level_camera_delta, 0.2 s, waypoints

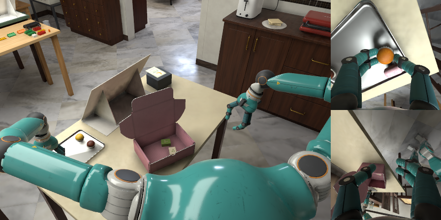R 298 735 796, -37 93 -2, 49 18 -86, 44, tips 0 -31 145, 12 30 147, -12 30 147. L -480 869 682, 0 100 -1, -95 0 -30, 31, tips 0 24 145, 12 -25 146, -12 -23 146. Base. Camera 897, 0 64 77, 100 -1 0

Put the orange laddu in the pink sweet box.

R500500500500500500501t500500500i500500500m500500500 L500500500500500500485t500493498i500508498m500505499 B500500500
